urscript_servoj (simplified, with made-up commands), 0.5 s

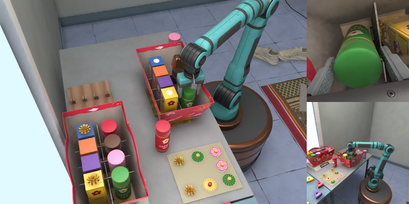R joints -11 -16 109 0 87 121, 485 82 138, 0 0 -100, 94 -35 0, 73. Base. Camera 1160 734 1188, -38 -51 -77, -81 59 1
servoj([-0.1889, -0.2774, 1.8993, 0.0036, 1.5191, 2.1120])
rq_move(86)
set_base([0.000, 0.000, 0.0000])

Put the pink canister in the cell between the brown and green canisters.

servoj([-0.1237, -0.2975, 1.7854, 0.0005, 1.6500, 2.0513])
